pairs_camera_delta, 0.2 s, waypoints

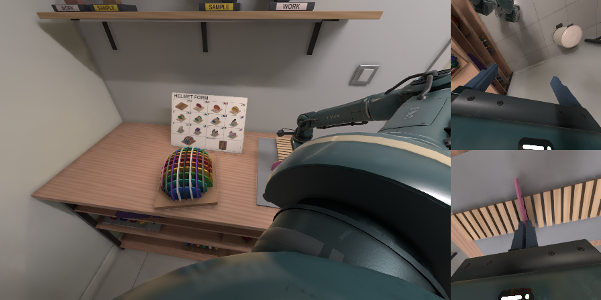R 308 51 710, 1 76 64, 17 -64 75, 3. L -404 192 -29, -1 76 65, -71 46 -54, 110. Base. Head -45 41. Camera 585, 0 -76 -65

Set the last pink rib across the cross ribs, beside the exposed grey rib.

R: position x=+0 y=-9 z=-8 grip=-3 | base forward=+0 left=+0 turn_left=+0.0
